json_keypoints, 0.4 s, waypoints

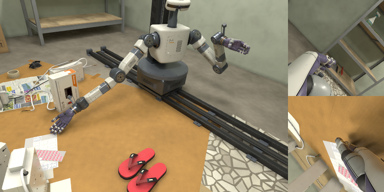R 270 -963 113, 52 -82 25, -15 -37 -92, 28, tips 56 104 74, 26 142 99, 6 152 105, -17 142 101, -39 121 88. L 539 197 589, 81 -58 -7, -58 -81 -4, 96, tips 15 12 123, 21 -106 124, 4 -106 125, -13 -107 122, -28 -104 102. Base. Camera 1344 -900 962, -74 40 -55, 44 90 7
{"right": {"points": [208.1, -864.7, 83.0, 273.6, -954.0, 135.2, 266.6, -971.9, 91.2], "thumb": [55.9, 103.7, 74.0], "index": [26.2, 141.8, 99.3], "middle": [6.5, 151.6, 104.6], "ring": [-17.2, 141.8, 101.5], "little": [-39.4, 121.2, 87.6]}, "left": {"points": [442.0, 267.1, 597.0, 505.4, 150.3, 586.5, 573.2, 244.3, 591.2], "thumb": [15.0, 12.0, 123.1], "index": [21.1, -105.6, 124.2], "middle": [4.0, -106.2, 125.3], "ring": [-12.6, -106.9, 121.5], "little": [-28.2, -104.4, 102.2]}, "base": [0.0, 0.0, 0.000]}

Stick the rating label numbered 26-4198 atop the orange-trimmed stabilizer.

{"right": {"points": [223.8, -846.2, 81.4, 289.3, -935.5, 133.8, 282.3, -953.5, 88.3], "index": [26.9, 143.3, 97.0], "middle": [0.0, 157.1, 95.6], "ring": [-17.4, 145.0, 97.4], "little": [-39.8, 123.3, 84.4]}, "left": {"points": [442.1, 266.8, 597.3, 505.4, 150.1, 586.7, 573.3, 244.0, 591.4]}}
